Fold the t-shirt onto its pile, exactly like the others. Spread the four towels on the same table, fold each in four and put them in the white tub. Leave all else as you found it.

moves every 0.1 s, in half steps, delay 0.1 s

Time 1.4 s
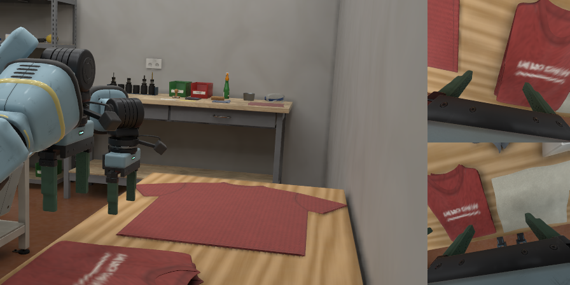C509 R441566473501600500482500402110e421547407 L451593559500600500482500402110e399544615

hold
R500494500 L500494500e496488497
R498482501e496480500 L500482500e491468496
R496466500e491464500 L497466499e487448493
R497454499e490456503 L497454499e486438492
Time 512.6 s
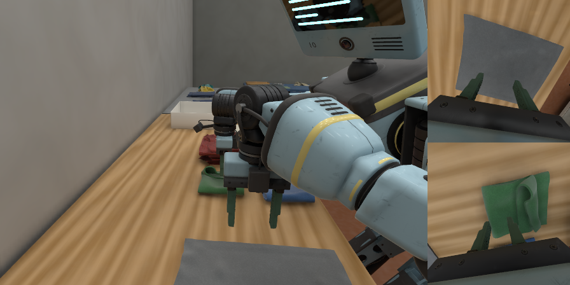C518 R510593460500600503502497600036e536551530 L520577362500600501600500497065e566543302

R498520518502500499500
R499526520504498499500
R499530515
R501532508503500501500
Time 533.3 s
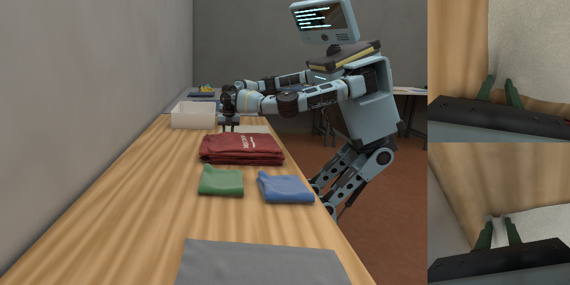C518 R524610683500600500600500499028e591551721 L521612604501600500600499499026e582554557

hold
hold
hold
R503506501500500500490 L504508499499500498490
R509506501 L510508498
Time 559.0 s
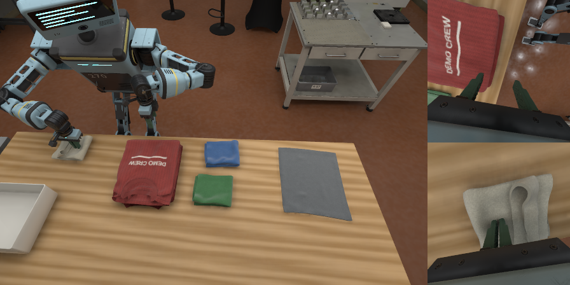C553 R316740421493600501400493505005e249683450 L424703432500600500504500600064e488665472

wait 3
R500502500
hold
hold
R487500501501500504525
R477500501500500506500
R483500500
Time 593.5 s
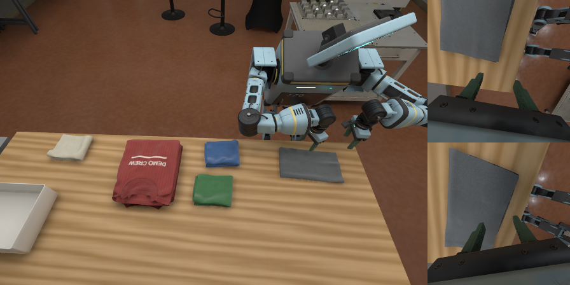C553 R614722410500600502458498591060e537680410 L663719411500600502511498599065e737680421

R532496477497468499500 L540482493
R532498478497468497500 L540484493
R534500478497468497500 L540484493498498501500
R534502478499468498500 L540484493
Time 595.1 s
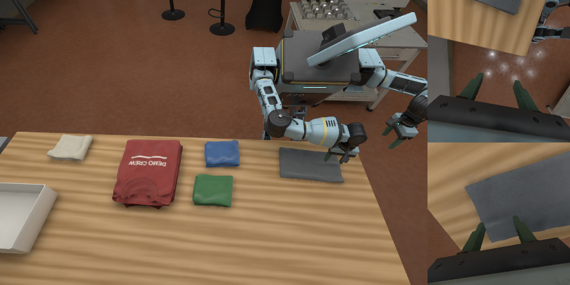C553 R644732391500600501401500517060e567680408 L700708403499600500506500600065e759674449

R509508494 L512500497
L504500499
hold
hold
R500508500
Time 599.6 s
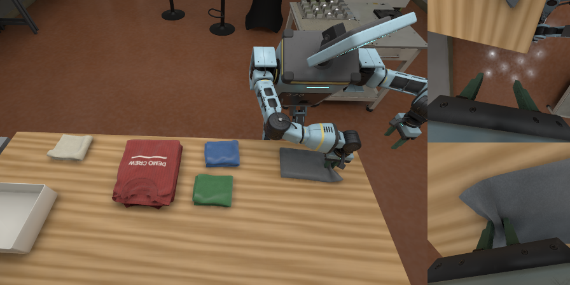C553 R642742391499600500401499512022e568685408 L702707403499600500506501600065e760674450

R488506503500500500490
R487506501501500502493
R492508501501500502493
R496508500500500500494
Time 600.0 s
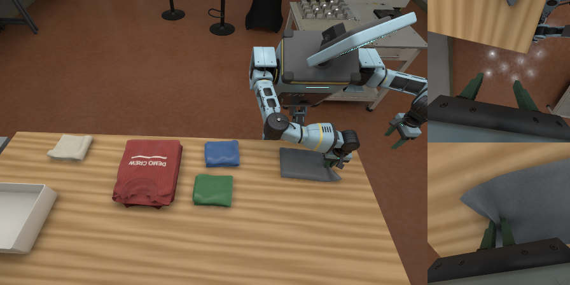C553 R640742391499600500401499512012e566685408 L702707403499600500506501600065e760674450

R496506500500500500494
R496506501501500502494
R498508501
hold
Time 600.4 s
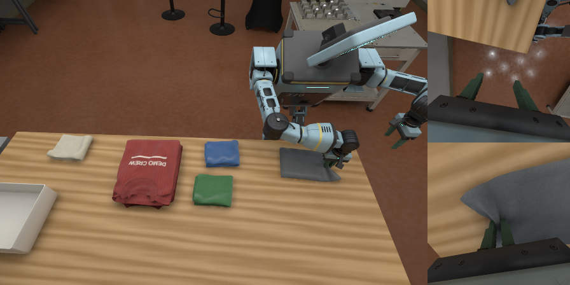C553 R640742391499600500401499512011e566685408 L702707403499600500506500600065e760674450

hold
R497494499
R494486500500502500500
R490478502501502497500
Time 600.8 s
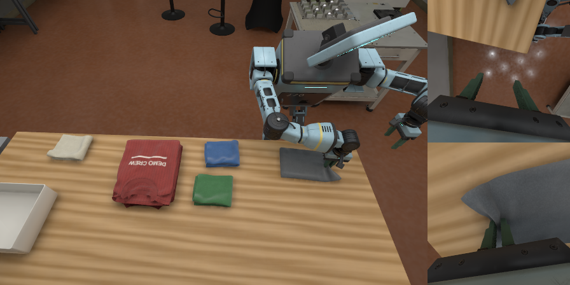C553 R640741391498600500401498512011e566685408 L702708403499600500506500600065e760674450

R488470503
R483466500500500496500
R477464503500500494500
R472468505499500492500
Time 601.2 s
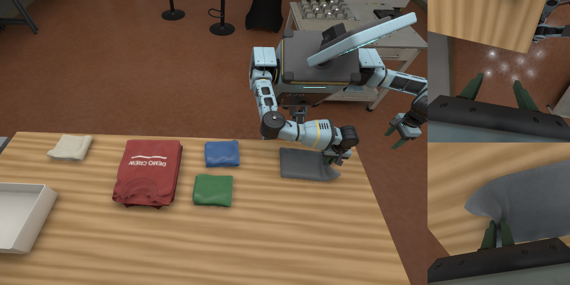C553 R636734391501600500401501513011e561682408 L702707403499600500506500600065e760674450

R469472504500500489500
R467478503501500487500
R467484503500500485500
R464492506500500483500
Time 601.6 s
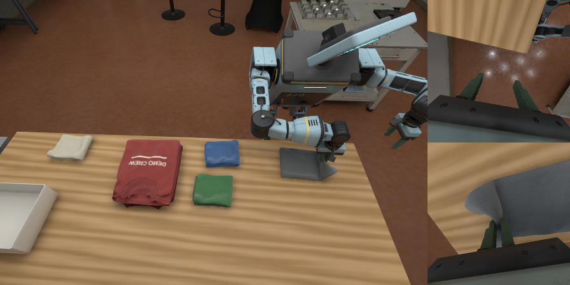C553 R629729392510599500401510512011e550681408 L702707403499600500506501600065e760674450

R463494504498500479500
R461494505499500477500
R461496505500500478500
R463500504499500477500
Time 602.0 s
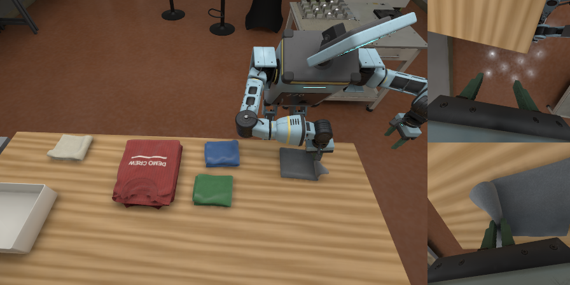C553 R621727393526597499404526512011e534684411 L702707403499600500506501600065e760674450

R465504503499500477500
R463508504499500477500
R463508504499500475500
R463510504499500477500
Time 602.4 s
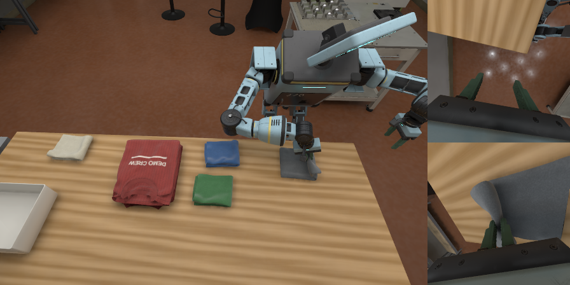C553 R613728394543590498410543512011e519690419 L702708403499600500506500600065e760674450

R465512503500500478500
R467516504499500481500
R467518504500502483500
R469520504499500486500
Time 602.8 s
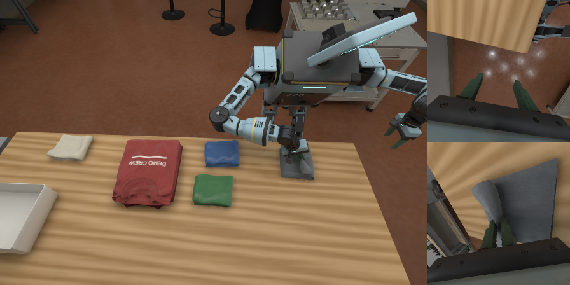C553 R605731395557582497418557511011e506696429 L702707403499600500506500600065e760674450

R473520502499500487500
R482518503501500491500
R488514503500500494500
R494506500
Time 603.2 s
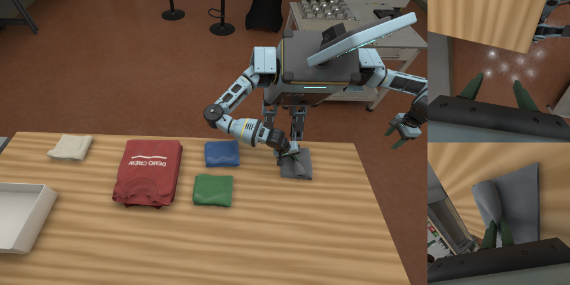C553 R600735396563577497423563511011e499699437 L702707403499600500506500600065e760674450

hold
hold
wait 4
R506496500500500500525
R510492498
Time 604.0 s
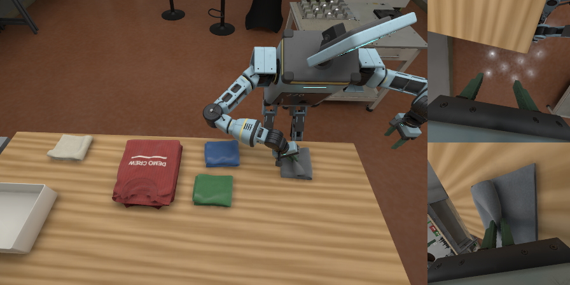C553 R599736396564577496424564511011e499699438 L702707403499600500506500600065e760674450

R510490498
R508492499
hold
hold
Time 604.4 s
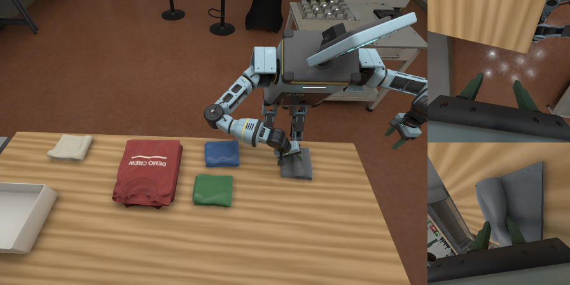C553 R602734396564577496424564511036e500699436 L702707403499600500506500600065e760674450

R502500499
hold
R500498500
R496492500500500506500
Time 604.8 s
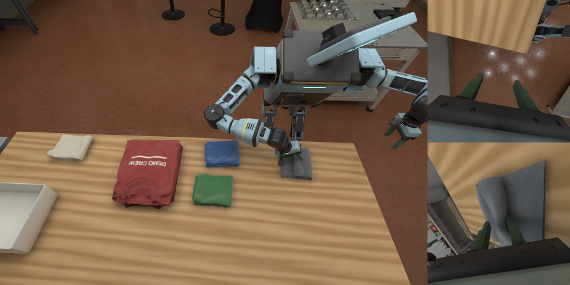C553 R602734396564577496424564511036e500699436 L702708403499600500506500600065e760674450

R492484501501500513500
R490476502501500519500
R490474502501500525500
R494476500501500530500e526456462
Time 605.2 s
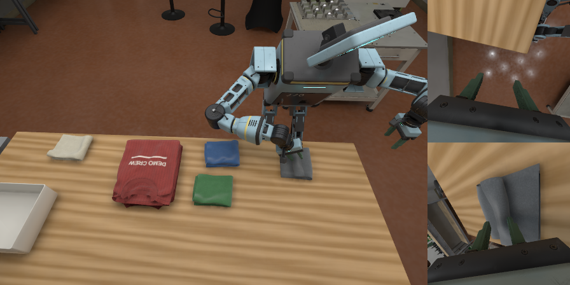C553 R600729396555583497417555512036e501696434 L702707403500600500506500600065e760674450

R500480500501500530500
R510480498501500530500
R521482498502500532500
R529486497502500532500
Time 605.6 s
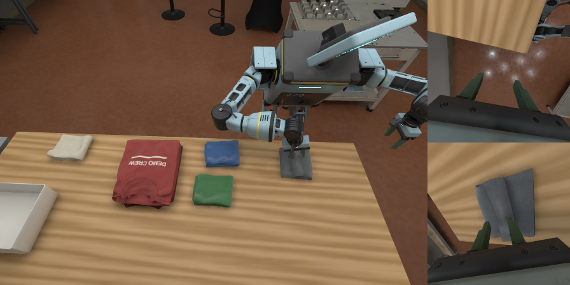C553 R601725396535594497407535512036e509687425 L702707403500600500506500600065e760674450

R531490496503500529500
R529496497503500529500
R527500498501500530500
R525504499500498528500
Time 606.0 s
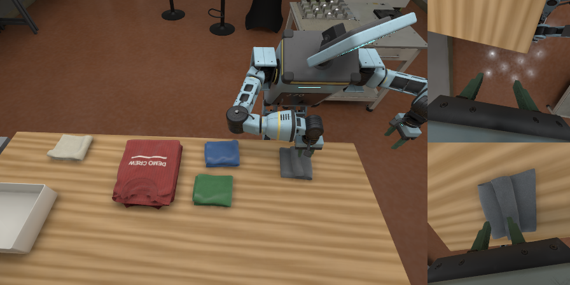C553 R607723395512599499402512513036e524680414 L702707403500600500506500600065e760674450

R521508498501498525500
R516508498501500519500
R510506498501500513500
R504504499500500506500
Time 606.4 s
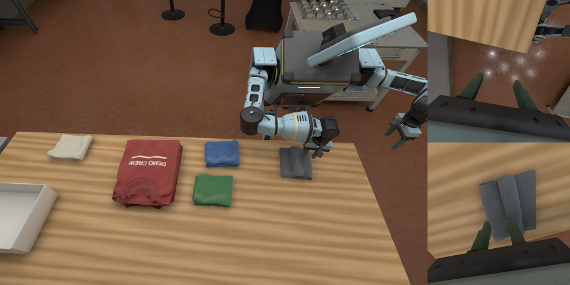C553 R612725395495600501401495512036e538677410 L702708403500600500506500600065e760674450

R503502501
hold
hold
R502506499500500500472
R502516499
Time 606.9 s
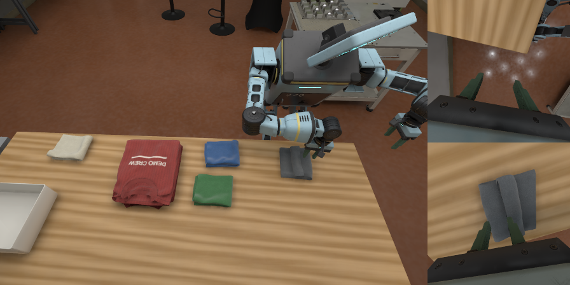C553 R612725395493600501401493512036e540677409 L702707403499600500506500600065e760674450

R504526499
R504530499498500501500
R503532501
R501534502
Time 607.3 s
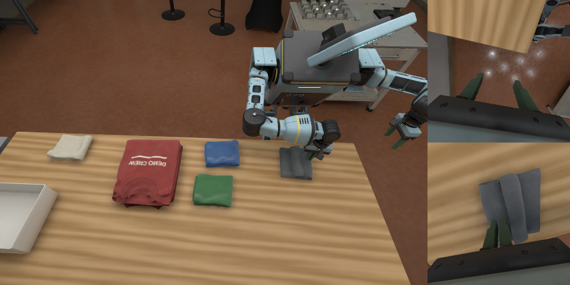C553 R613730394493600500401493512006e541679409 L702708403499600500506500600065e760674450

R500534500
R498532501
R498526501
R497516499
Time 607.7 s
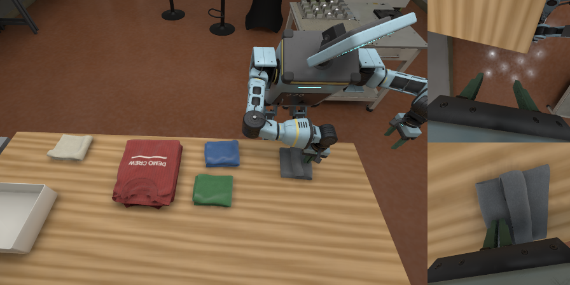C553 R613738394493600500401493512006e541683409 L702708403499600500506500600065e760674450

hold
R500502500500500500497
hold
R500502500500500500507
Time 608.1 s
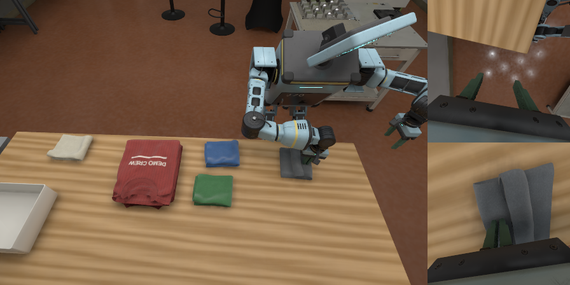C553 R613739394493600500401493512001e541684410 L702707403499600500506500600065e760674450

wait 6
R500502500
hold
hold
R500502500
hold
hold
R488500503501500504525
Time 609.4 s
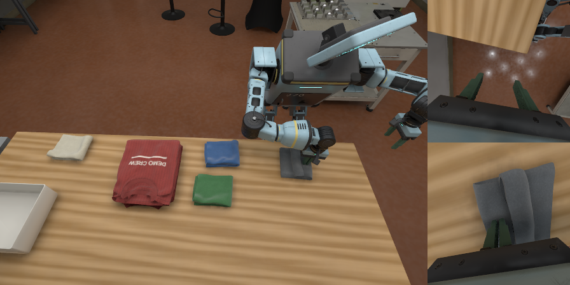C553 R613740394493600500401493512005e541684410 L702707403499600500506500600065e760674450

R477500503502500506500
R484500502503500503500
R494500500
hold
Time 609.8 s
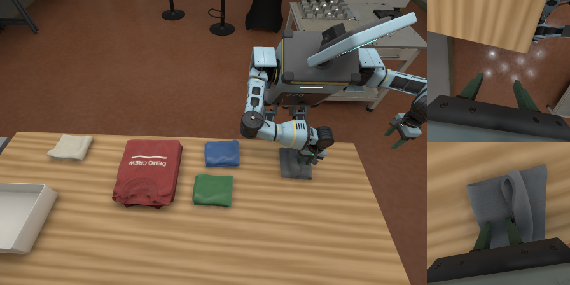C553 R610740395491600501401491512030e539684410 L702707403500600500506500600065e760674450

hold
hold
hold
R500502500
R492502501498500501531
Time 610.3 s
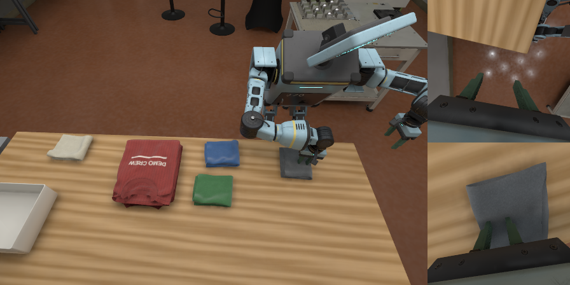C553 R609740395491600502401490512030e539684410 L702707403499600500506500600065e760674450

R477500503
R475500501499500498500
hold
hold
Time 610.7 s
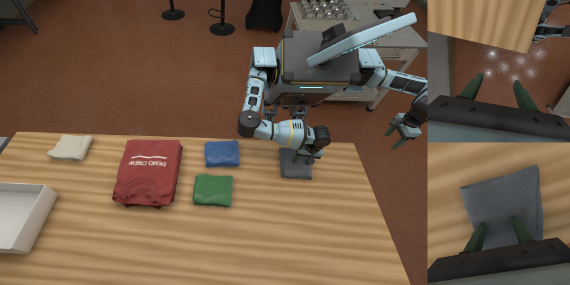C553 R606739395491600501401491512061e535684411 L702707403499600500506501600065e760674450

hold
hold
hold
hold
R489500500500500500525
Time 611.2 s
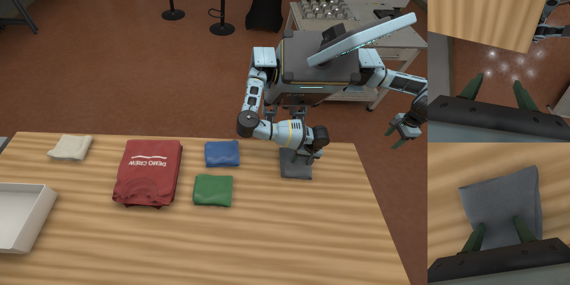C553 R606739395491600501401491512061e535684411 L702707403500600500506500600065e760674450

R479500502499500498500
R484500502
hold
hold
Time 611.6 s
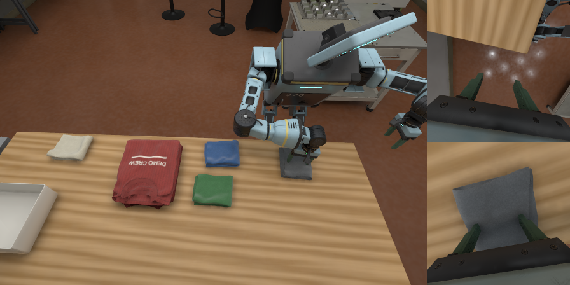C553 R603739395492600500401492512085e532684412 L702707403500600500506501600065e760674450

hold
hold
R499500503
R500502511
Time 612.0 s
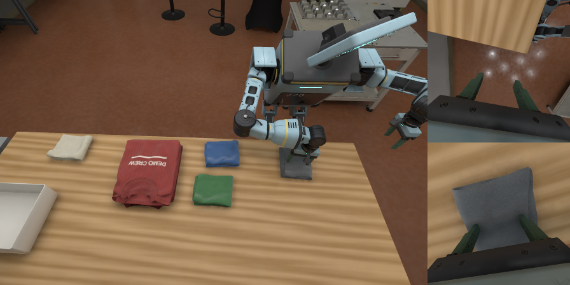C553 R603739396492600500401492512085e532684412 L702707403500600500506500600065e760674450

R501502519
R502504527500498500500
R503502533
R500502539502498499500
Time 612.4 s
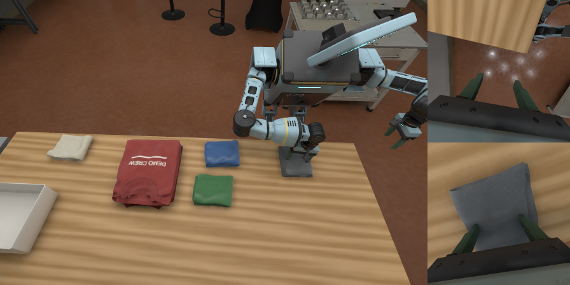C553 R603740400493600500401493511086e531684412 L702707403499600500506500600065e760674450

R501502540
R502502542501498502500
R502502542501496502500
R502502542
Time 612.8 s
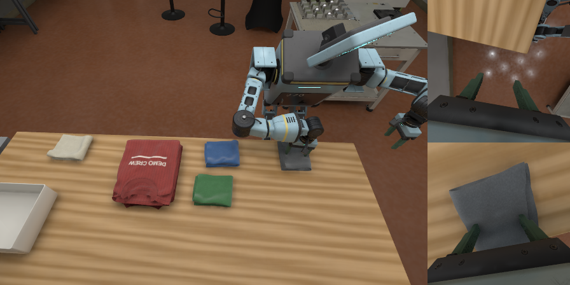C553 R604740409493600500401493510086e531685413 L702707403499600500506500600065e760674450

R502502542500498500500
R503504540501498502500
R501504534501498502500
R500502528
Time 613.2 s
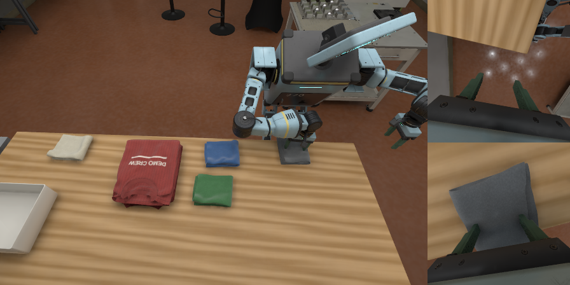C553 R604740418493600500401493508086e531686413 L702707403499600500506500600065e760674450

R501502519
R500504511503498501500
hold
R500502500
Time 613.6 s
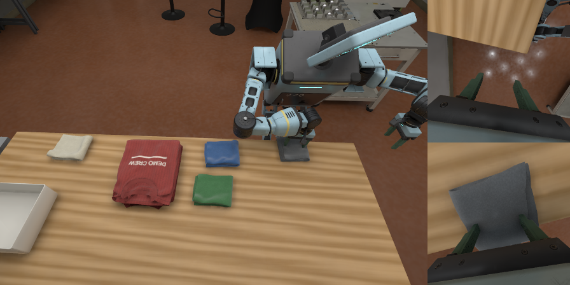C553 R604740422493600500401493507086e532687412 L702707403499600500506500600065e760674450

hold
R500496500500500500500
R499480498
R497464497499498498500
R491454495
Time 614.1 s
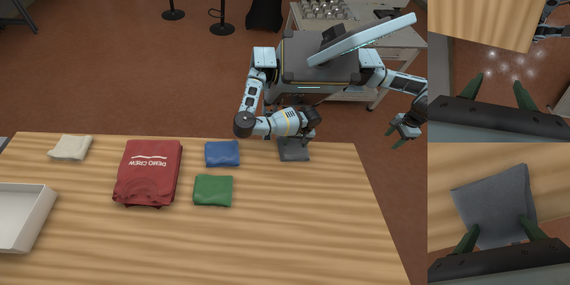C553 R604738422493600500401493507086e532686412 L702708403499600500506500600065e760674450

R480452493499498498500
R458458491500498496500
R435468489500498496500
R418478488501498497500
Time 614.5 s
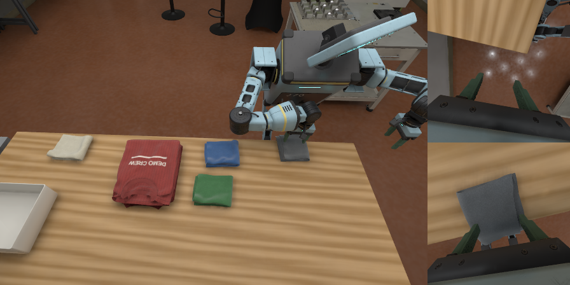C553 R599728420495600500400495506086e525681414 L702708403499600500506500600065e760674450

R409484487501498497500
R411490488499498498500
R414496489499498498500e421492566
R416500488e426492568
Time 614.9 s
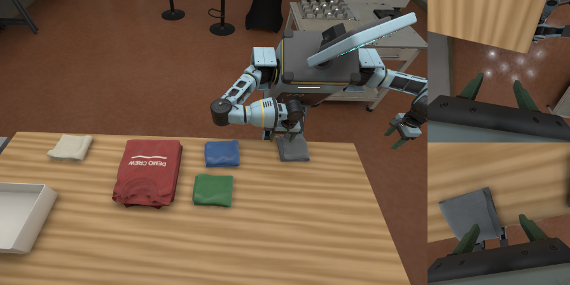C553 R580724418498600500400498504086e505679426 L702707403499600500506501600065e760674450

R416500488500498500500e434494572
R416500490e441496573
R416500490500498500500
R416502490500498500500
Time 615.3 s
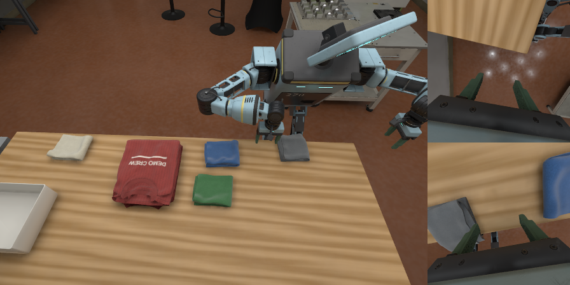C553 R561724416499600500400499503086e490677443 L702707403499600499506501600065e760673451

R416500488500498500500
R416500490500498500500
R417500492500498500500
R417500492498498501500
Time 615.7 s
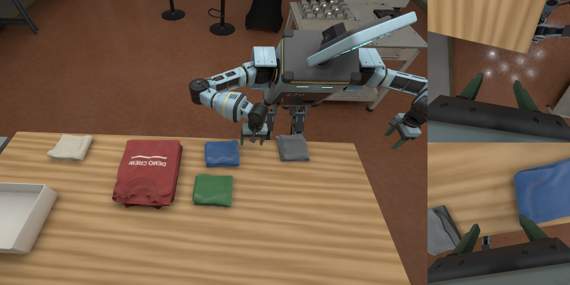C553 R543724414500600500400500501086e481677459 L702708403499600500506500600065e760673451

R419502491498498501500
R420508493500498500500
R422516494500498500500
R429524496
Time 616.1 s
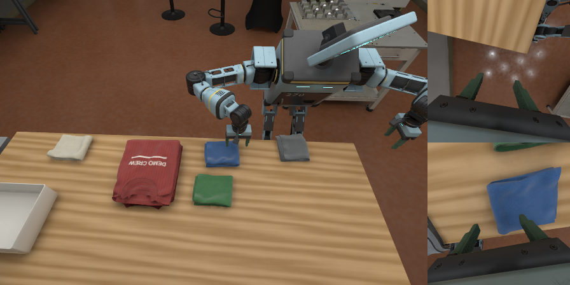C553 R524725412500600500400500499086e477675473 L702707403499600500506501600065e760673451

R438528497501498502500
R450526498
R465518499
R483510500
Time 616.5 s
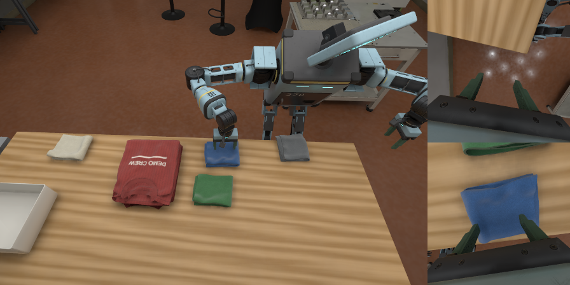C553 R511730411500600500400500497086e475675480 L702707403499600500506500600065e760673451

hold
hold
hold
hold
R500508500
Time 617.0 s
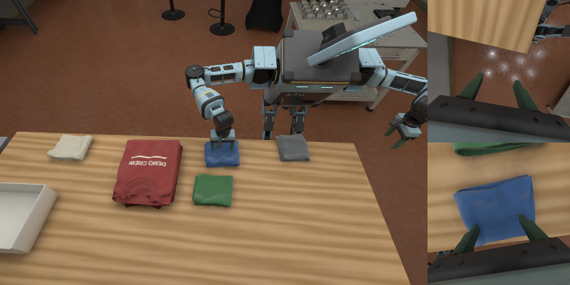C553 R508732411499600500400499498086e475675481 L702708403499600500506500600065e760673451

R500518500
R500528500499500498500
R500534500
R500528500
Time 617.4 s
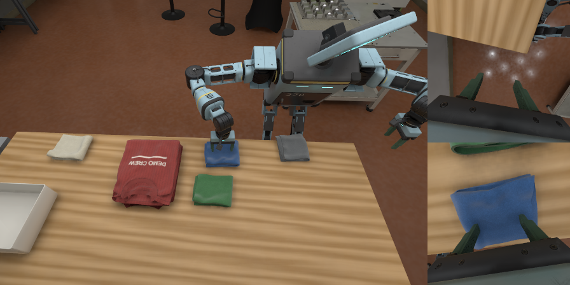C553 R509735411500600500400500497086e475676481 L702708403499600500506500600065e760673451

R503518501
R501510502
R500504500
hold
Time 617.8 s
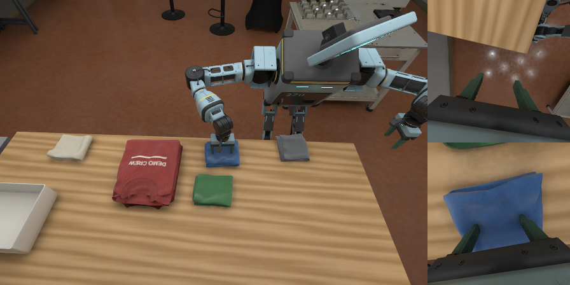C553 R509740411500600500400500497086e475676481 L702707403499600500506500600065e760673451

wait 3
R500502504
R500502511
R500502517500502500500
R501504523
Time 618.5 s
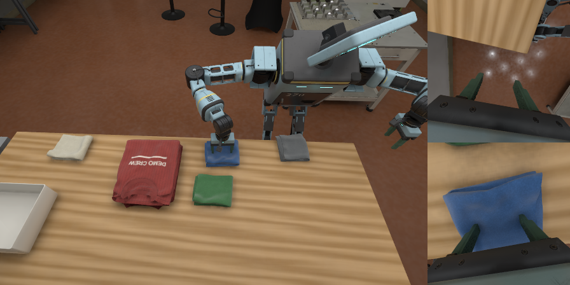C553 R509740413500600499400500498086e475676482 L702708403499600500506500600065e760673451

R501502530500504500500
R502502532
R502502532502504499500
R502502532502504499500
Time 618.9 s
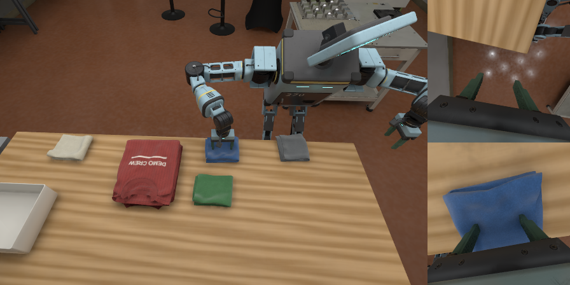C553 R509740419500600499400500500086e475674487 L702708403499600500506500600065e760673451

R503502533500504500500
R503504533500504500500
R500502532502504499500
R501502530502504499500
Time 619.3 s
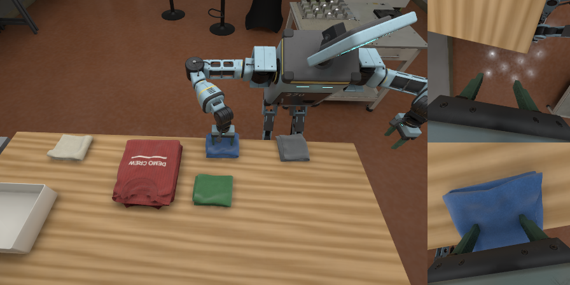C553 R510740426500600499400500503086e475672493 L702708403499600500506500600065e760673451

R501504523
R500504517500502500500
R501502513
hold
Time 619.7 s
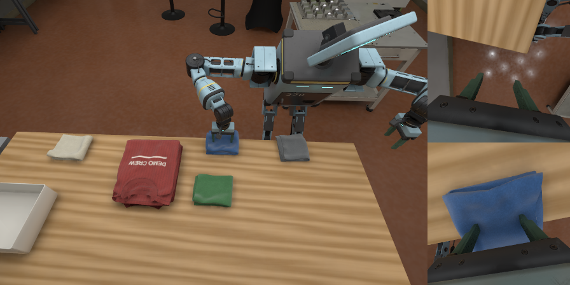C553 R510740430500600499400500505086e475670498 L702708403499600500506500600065e760673451

R499502503502500499500
hold
hold
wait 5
R500488500500500500493
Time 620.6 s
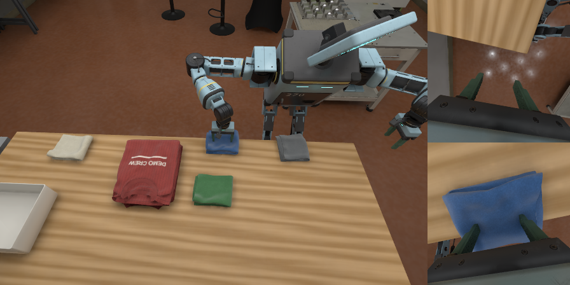C553 R510740431500600500400500505086e475670498 L702708403499600500506500600065e760673451

R502472499
R504460499502502499500
R506452498
R511448496497500497500
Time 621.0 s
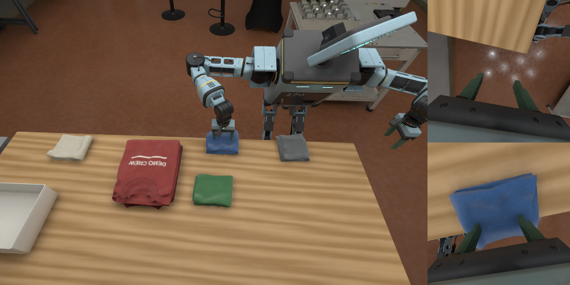C553 R510735431500600500400500506079e475669499 L702707403500600500506500600065e760673451

R519446493491500493500
R530448490487500490500
R540452488487500488500
R546460486489500489500
